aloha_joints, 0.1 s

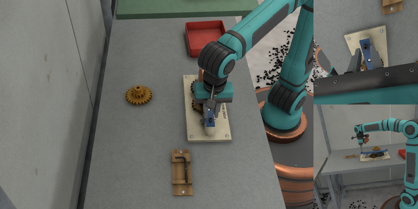R joints -50 -3 102 0 81 133, 423 438 118, 0 0 -100, 99 12 0, 22. Camera 469 1198 971, 11 -67 -73, -99 -13 -4
[-0.879, -0.046, 1.776, 0.002, 1.412, 2.324, 0.20]

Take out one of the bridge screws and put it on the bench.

[-0.879, -0.044, 1.786, 0.002, 1.401, 2.325, 0.20]
